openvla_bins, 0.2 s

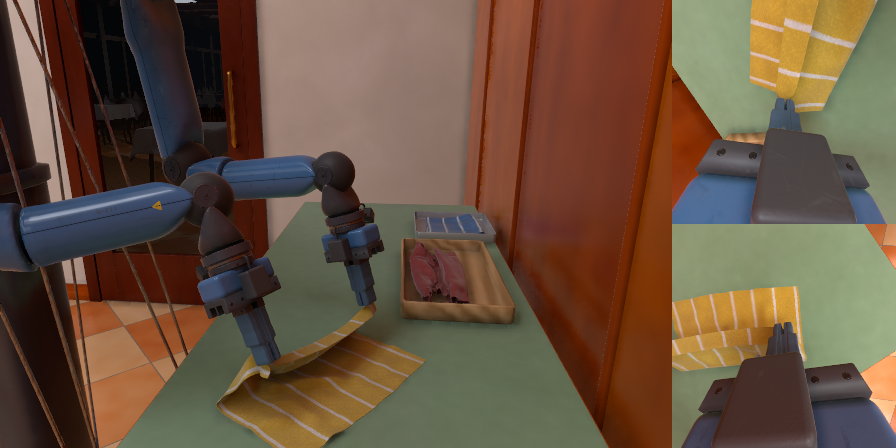R -94 175 659, 37 93 0, -61 24 -76, 2. L 53 128 856, 26 96 9, -75 14 64, 2. Base. Camera 468, -1 -96 -29

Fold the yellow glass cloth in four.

142 146 124 132 127 132 0 140 144 124 135 125 142 0 128 128 128
